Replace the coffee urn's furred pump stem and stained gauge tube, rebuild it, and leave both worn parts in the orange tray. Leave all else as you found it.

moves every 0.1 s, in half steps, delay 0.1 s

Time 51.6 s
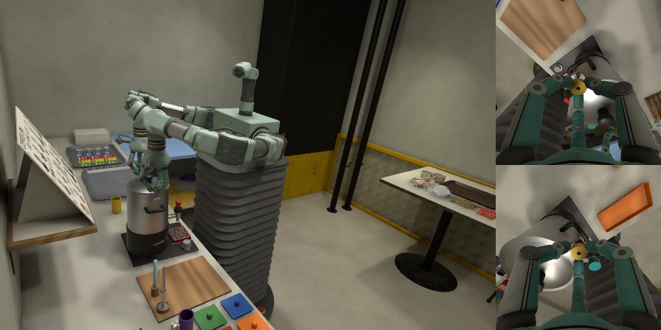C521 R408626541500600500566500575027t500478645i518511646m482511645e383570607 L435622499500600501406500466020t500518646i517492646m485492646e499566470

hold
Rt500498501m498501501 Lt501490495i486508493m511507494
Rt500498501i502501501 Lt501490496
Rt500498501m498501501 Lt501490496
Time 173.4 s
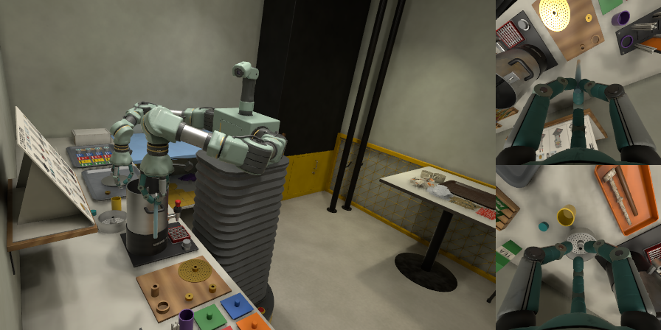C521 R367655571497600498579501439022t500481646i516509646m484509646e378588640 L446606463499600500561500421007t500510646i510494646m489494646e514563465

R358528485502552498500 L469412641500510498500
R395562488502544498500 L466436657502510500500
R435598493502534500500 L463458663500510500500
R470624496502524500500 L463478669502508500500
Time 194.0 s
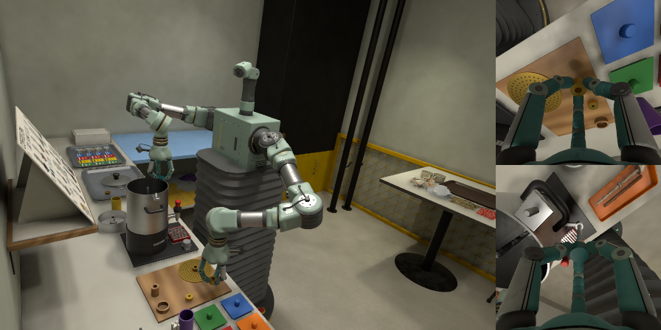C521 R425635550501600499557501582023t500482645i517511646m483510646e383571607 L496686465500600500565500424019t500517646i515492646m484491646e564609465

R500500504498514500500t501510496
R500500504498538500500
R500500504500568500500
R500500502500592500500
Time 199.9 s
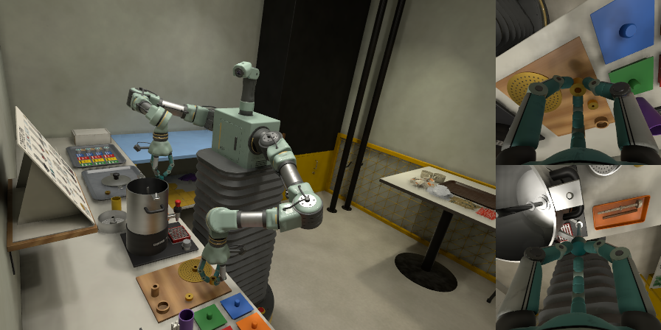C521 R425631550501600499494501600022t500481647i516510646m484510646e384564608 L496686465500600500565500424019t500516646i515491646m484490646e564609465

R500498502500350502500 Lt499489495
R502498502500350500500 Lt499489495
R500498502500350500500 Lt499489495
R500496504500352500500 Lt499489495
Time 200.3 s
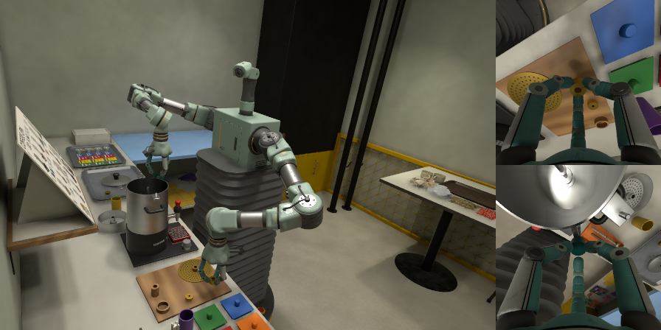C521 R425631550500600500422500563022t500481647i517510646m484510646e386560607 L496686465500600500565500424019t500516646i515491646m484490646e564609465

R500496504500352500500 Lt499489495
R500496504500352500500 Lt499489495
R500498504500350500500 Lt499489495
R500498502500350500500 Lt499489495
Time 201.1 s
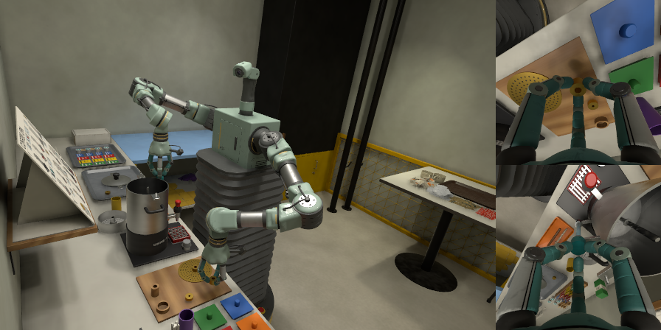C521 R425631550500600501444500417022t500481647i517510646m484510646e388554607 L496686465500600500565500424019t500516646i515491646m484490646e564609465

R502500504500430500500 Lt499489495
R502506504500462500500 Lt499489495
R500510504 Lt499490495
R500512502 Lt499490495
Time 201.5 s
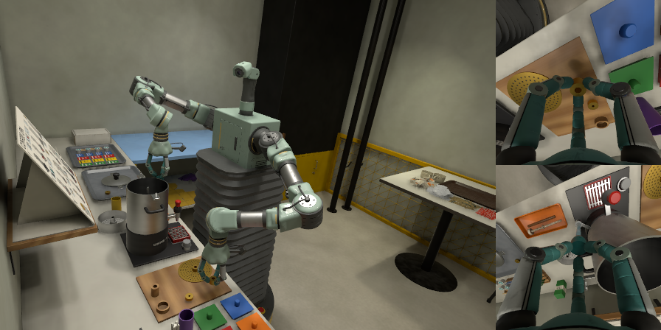C521 R425631550500600501480500402022t500481647i517510646m484510646e388553607 L496686465500600500565500424019t500516646i515491646m484490646e564609465

R500510502500516500500 Lt499490495i486505493
R500506504500550500500 Lt499490495m518511489
R500506504500588500500 Lt499490495
R500504504500622500500 Lt499490495m517510490
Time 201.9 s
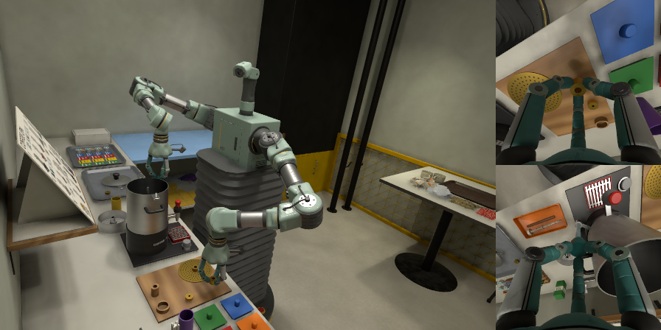C521 R425632550500600501468500405022t500481646i516509646m484510646e388554607 L496686465500600500565500424019t500516646i515491646m484491646e564609465

R500504502500642500500 Lt499489495
R500504502500652500500t500499500 Lt499489495
R500504502500656500500i500501501m500499500 Lt499490495
R500504504500656500500 Lt499490495
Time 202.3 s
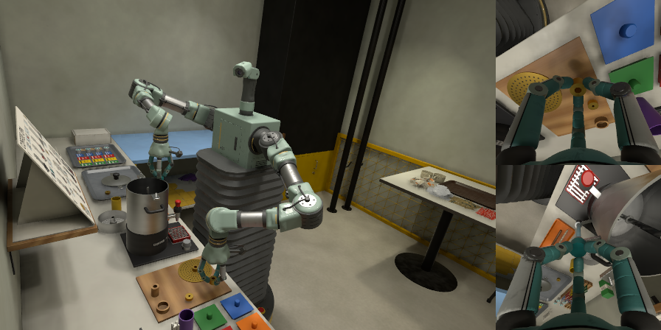C521 R425632550500600501412500453022t500481646i516509646m484510646e387558607 L496686465500600500565500424019t500516646i515491646m484490646e564609465

R500504504500656500500 Lt499490495
R500504504500656500500t500500501 Lt499490495
R500504504500658500500i501501502 Lt499490495
R500504504500658500500 Lt499490495
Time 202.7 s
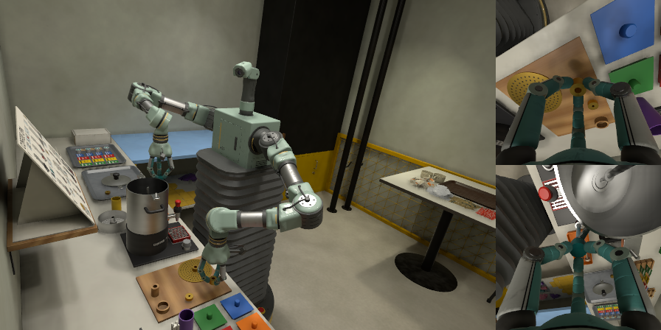C521 R425632550500600500407500536022t500481647i516509646m483510646e385561607 L496686465500600500565500424019t500516646i515491646m484490646e564609465

R500504504500658500500 Lt499490495
R500506504500658500500 Lt499490495
R500506504500656500500 Lt499490496
R500506504500656500500i502502501m500498501 Lt499490496
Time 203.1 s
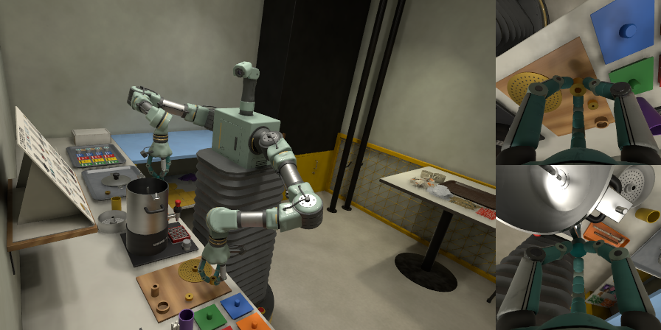C521 R425632550500600500467500594022t500481647i516509647m483510647e384566607 L496686465500600500565500424019t500516646i515491646m484490646e564609465

R500506504500656500500 Lt499490495
R500506504500658500500 Lt499489495
R500506504500658498500m500498500 Lt499489495
R500506504500658498500 Lt499490495
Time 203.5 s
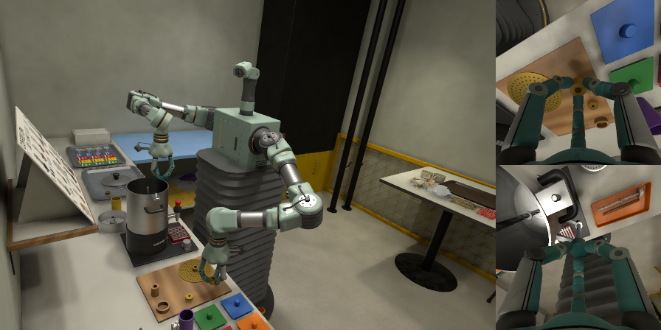C521 R425632550500600499550501587022t500481647i517509647m484510647e383571607 L496686465500600500565500424019t500516646i515491646m484490646e564609465

R498506504500658500500i501502500 Lt499490495
R500506504500658500500 Lt499490495
R500504504500656500500t500499499m499498499 Lt499490495
R500504504500656500500 Lt499490495
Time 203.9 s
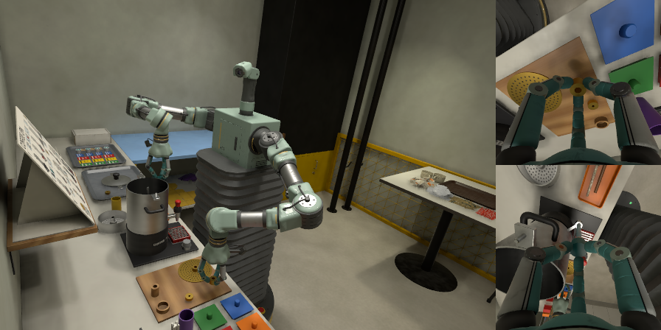C521 R425632550499600499598501518023t500481647i517510646m484510647e383577606 L496686465500600500565500424019t500516646i515491646m484490646e564609465

R500504504500656500500 Lt499490495
R500504504500658500500m499498500 Lt499490495
R500504504500658500500t500503499i495497498m504497498 Lt499490495
R500502504500658500500t500505498i493495496m507496497 Lt499490496
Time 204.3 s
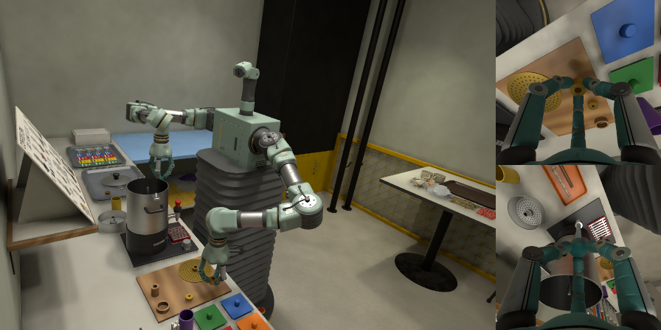C521 R425633550499600500578501438024t500480646i518511647m484510646e383583605 L496686465500600500565500424019t500516646i515491646m484490646e564609465

R498502504500648498500i493495497 Lt499490496
R498502504500630500500t500504499i494497498e511580481 Lt499490496
R500500504500604500500m505496498 Lt499489495
R502492504500568498500i493497497 Lt499489495
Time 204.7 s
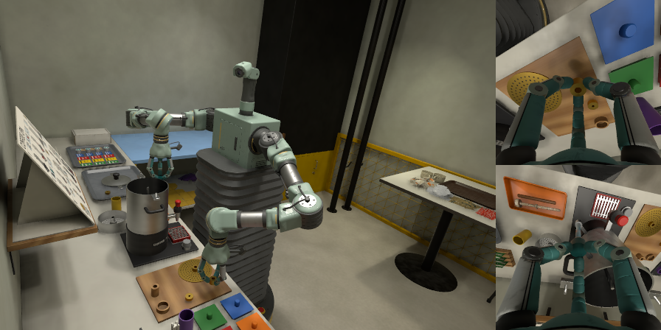C521 R425633550499600500512500401021t500481646i517509646m486510645e384594603 L496686465500600500565500424019t500517646i515491646m484491646e564609465

R502486504500524498500 Lt499489495
R500486504500470500500e504500494 Lt499489495
R500490506500424500500t500497501i502502501m497501501e498482502 Lt499489495
R500492506500386500500t500497502 Lt499489495
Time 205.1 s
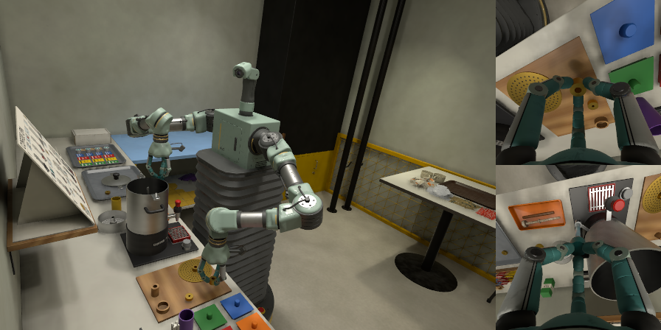C521 R425631550500600500502500400013t500484645i512507644m488507645e384596601 L495686465500600500565500424019t500516646i515491646m484491646e564609465

R500496504500364500500 Lt499489495
R500498502500352500500t500499501 Lt499489495
R500498502500348500500 Lt499489495
R500498502500346500500 Lt499489495
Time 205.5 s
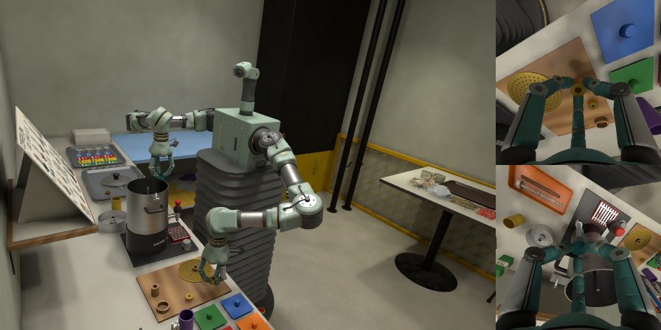C521 R425631550499600500569501428022t500481647i516509646m484509646e383589603 L496686465500600500565500424019t500516646i515491646m484491646e564609465

R500496504500346500500i500500501 Lt499489495
R500496504500346500500 Lt499489495
R500498504500346498500 Lt499489495
R500498504500346498500e500468506 Lt499489495
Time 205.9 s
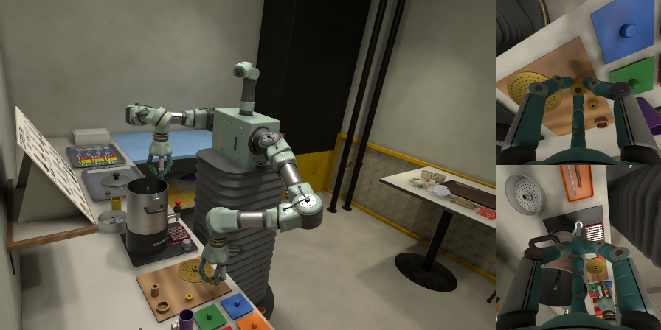C521 R425631550499600500600501505022t500481647i516510647m484509646e382581605 L496686465500600500565500424019t500516646i515491646m484490646e564609465

R500498502500346498500 Lt499489495
R500498502498346500500 Lt499489495
R500498504498346500500 Lt499489495
R500498504498346500500 Lt499489495
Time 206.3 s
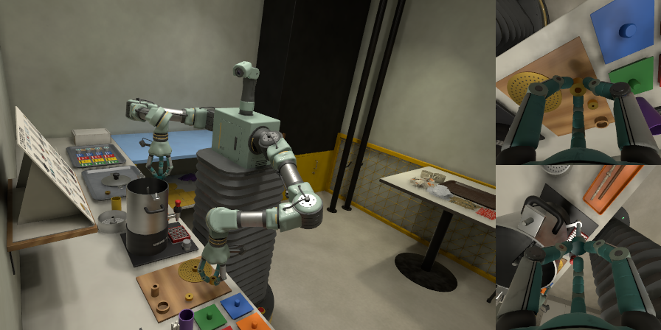C521 R425631550500600500561500579022t500481647i516510647m484509646e383576606 L495686465500600500565500424019t500516646i515491646m484490646e564609465

R500496504500346500500 Lt499489495
R500496504500346500500 Lt499489495
R500496502500346500500 Lt499489495
R500498502500346500500 Lt499489495
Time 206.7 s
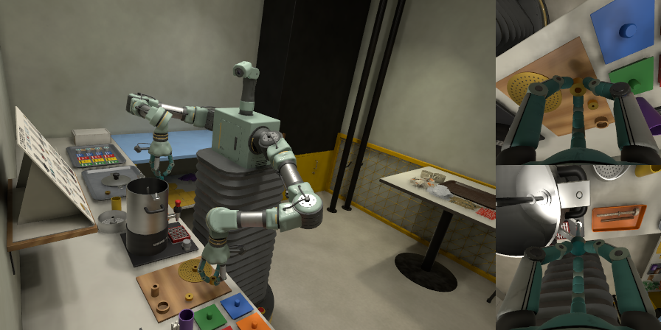C521 R425631550500600500481500598022t500481647i516510647m484509646e383569607 L496686465500600500565500424019t500516646i515491646m484490646e564609465

R500498502500346500500 Lt499489495
R500498504500346500500 Lt499489495
R502498504500362500500 Lt499489495
R502498504500406500500 Lt499489495
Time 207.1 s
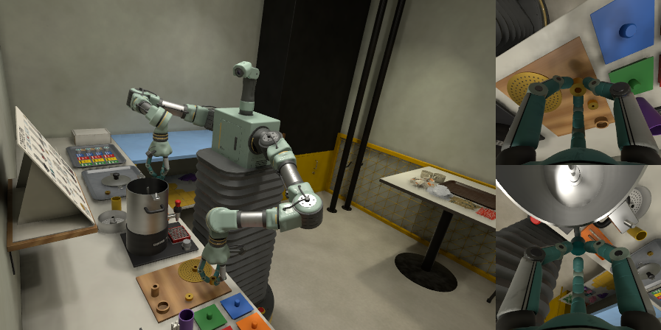C521 R425631550500600501413500550022t500481647i516510647m484509646e384564607 L496686465500600500565500424019t500516646i515491646m484490646e564609465

Lt499489495
Lt499489495
Lt499489495
Lt499489495
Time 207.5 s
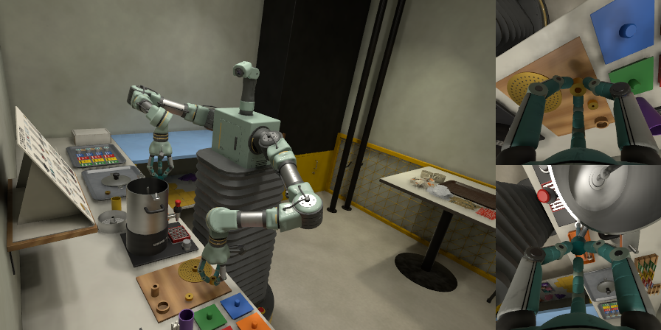C521 R425631550500600501402500521022t500481647i516510647m484509646e385563607 L496686465500600500565500424019t500516646i515491646m484490646e564609465

R500498504500498498500 Lt499489495
R500498504500462498500 Lt499489495
R500498502500414500500 Lt499489495
R500498502500374500500 Lt499489495
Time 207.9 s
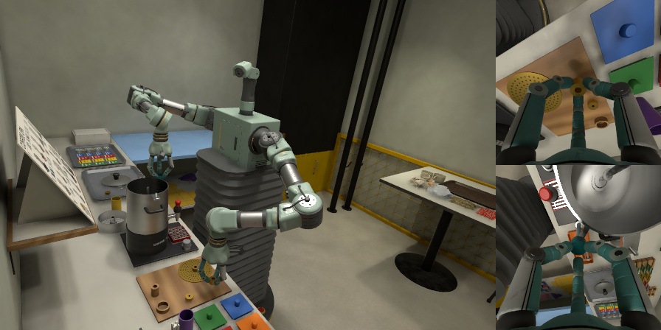C521 R425631550501600501400501504022t500481647i516510647m484509646e385562607 L495686465500600500565500424019t500516646i515491646m484490646e564609465

R500498502498354500500 Lt499489495
R500496504500348500500 Lt499489495
R500498504500348500500 Lt499489495
R500498504500358500500 Lt499489495
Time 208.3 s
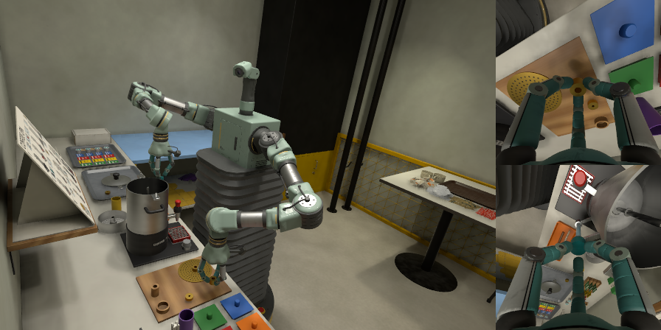C521 R425631550500600501429500430022t500481647i516510647m484509646e386558607 L496686465500600500565500424019t500516646i515491646m484490646e564609465

R500498504500374500500 Lt499489495
R500498502500410500500 Lt499489495
R500496502500448500500 Lt499489495
Lt499489495
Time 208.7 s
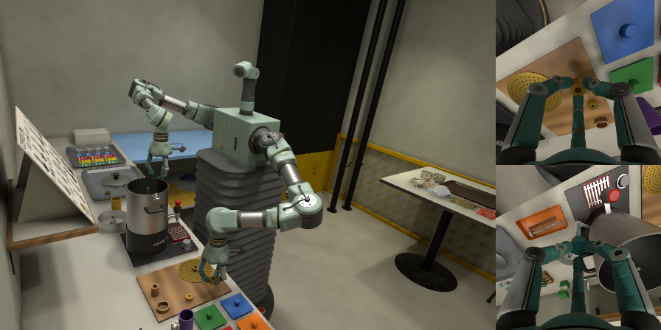C521 R425631550499600501478500402022t500481647i516510647m484509646e387556607 L496686465500600500565500424019t500516646i515491646m484490646e564609465

Lt499489495
R500498504 Lt499489495
Lt499489495
R500500504 Lt499489495
R502506504 Lt499489495
R502512504 Lt499489495
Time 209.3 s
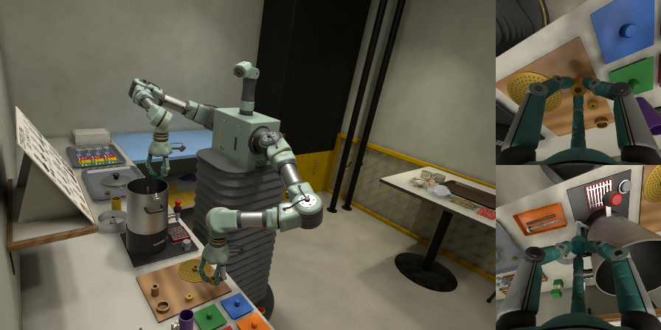C521 R425631550499600501481501402022t500481647i516510647m484509646e387556607 L496686465500600500565500424019t500516646i515491646m484490646e564609465

R502514504 Lt499489495
R500512504500512500500 Lt499489495
R500508504500544500500 Lt499489495
R500506504500580500500i501500500 Lt499489495
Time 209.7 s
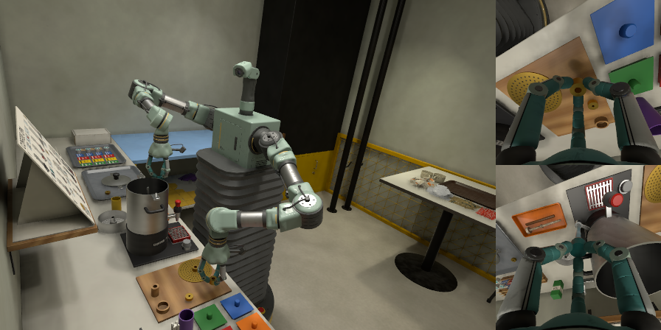C521 R425632550500600500478500402022t500481647i516509646m483509646e387557606 L496686465500600500565500424019t500516646i515491646m484490646e564609465

R500506504500616500500e492530499 Lt499489495
R500506504500638500500i501501500m500500501 Lt499489495
R500506504500650500500 Lt499489495
R500506504500654500500 Lt499489495
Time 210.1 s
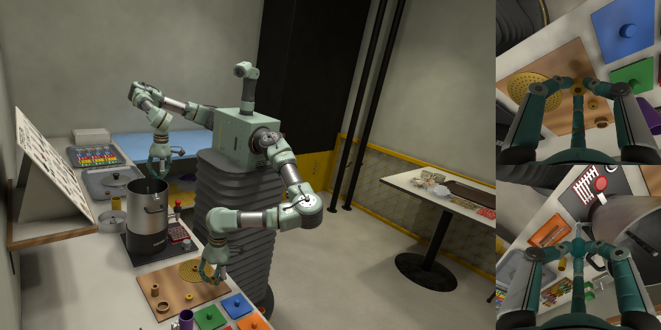C521 R425633550500600501426500433022t500481647i516509646m484510646e386561607 L496686465500600500565500424019t500516646i515491646m484490646e564609465

R500506504500656500500 Lt499489495
R500506504500656500500t500499500i500501501 Lt499489495
R500506504500656500500m499499501 Lt499489495
R500506504500656500500 Lt499489495
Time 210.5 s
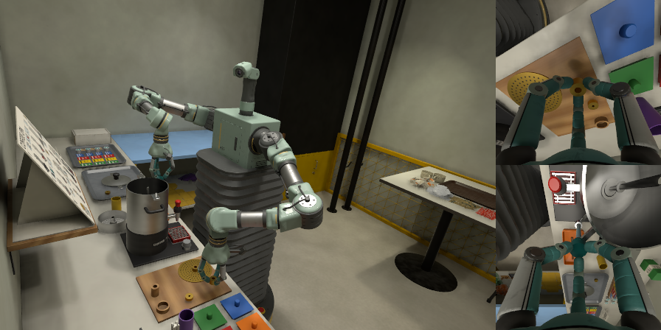C521 R425633550500600501401500512022t500481646i517510646m484510646e384565607 L496686465500600500565500424019t500516646i515491646m484490646e564609465

R500506504500656500500 Lt499489495
R500506504500656500500i500501501m498499501 Lt499489495
R500506504500656500500e490548501 Lt499489495
R500506504500658500500 Lt499489495
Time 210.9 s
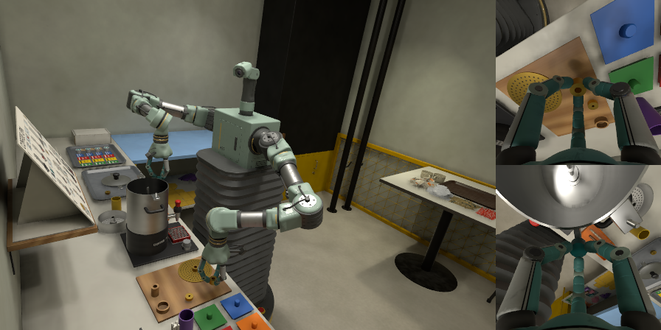C521 R425633550500600500444500583022t500481646i517509647m484510647e383570607 L496686465500600500565500424019t500516646i515491646m484490646e564609465

R500506504500658500500 Lt499489495
R500506504500656500500t500500501 Lt499489495
R500506504500656500500 Lt499489495
R500506504500656500500m497499501 Lt499489495
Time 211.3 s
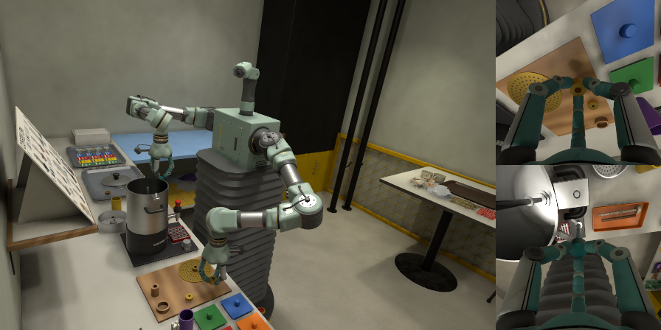C521 R425633550500600500526500596022t500481647i517509647m484510647e382577606 L496686465500600500565500424019t500516646i515491646m484490646e564609465

R500506504500656500500 Lt499489495
R500506504500656500500 Lt499489495
R502506504500656500500i499501501 Lt499489495
R502506504500656500500e503556490 Lt499489495
